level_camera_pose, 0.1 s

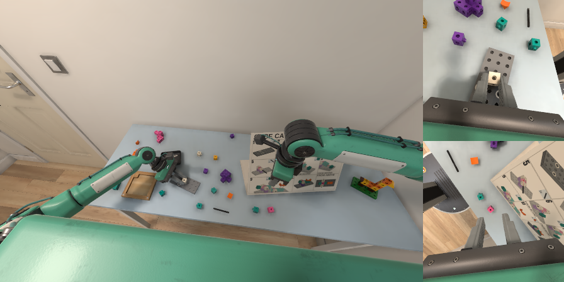R 214 484 238, 0 100 1, 44 0 90, 32. L -137 676 323, 67 72 -19, -27 0 -96, 19. Base. Head 6 50. Camera 1488, 0 77 64, 100 0 0
R553621310500600501544500590032 L466669331567572481473500404019 B500500500 E500500

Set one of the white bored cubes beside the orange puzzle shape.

L466670331567573483475500403000
